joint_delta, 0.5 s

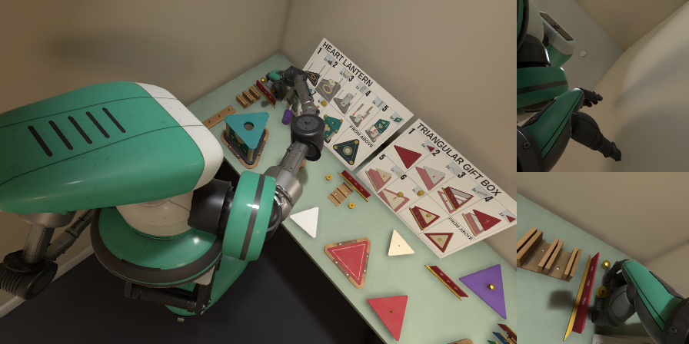R joints 89 23 -107 40 123 -39 -35, 702 -175 7, -1 0 -100, 78 62 -1, 21, tips 17 22 106, 17 72 107, 6 43 74, -10 40 66, -21 39 60. L joints -54 14 1 133 20 87 -73, 223 304 240, 53 65 54, 3 62 -78, 96, tips 15 12 123, 21 -106 124, 4 -106 125, -13 -107 122, -28 -104 102. Torso joints 237. Base. Camera -99 -195 945, 40 0 -92, 22 -97 10

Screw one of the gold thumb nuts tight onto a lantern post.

R491496505490501501492501t500500500i500499499m500500500r500500500l501500500 Lt500500500 B500500500
